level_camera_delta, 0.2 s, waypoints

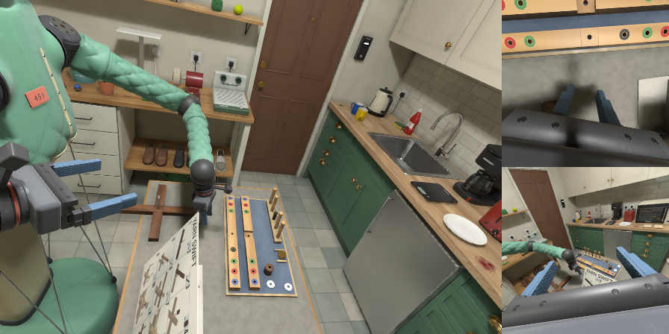R -173 341 374, 66 18 73, 75 -5 -66, 110. L -1 784 750, 19 98 -4, -20 0 -98, 40. Camera 872, 12 57 82, 98 -21 0

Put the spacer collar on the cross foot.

R500500500500500500500 L551499474498509494500
